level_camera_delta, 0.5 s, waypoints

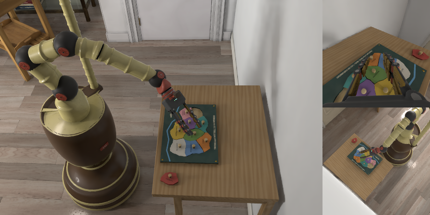R 56 1147 823, 55 56 -62, -76 2 -65, 47. Camera 1239, -6 77 64, 100 8 0

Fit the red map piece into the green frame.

R404502353501432505536
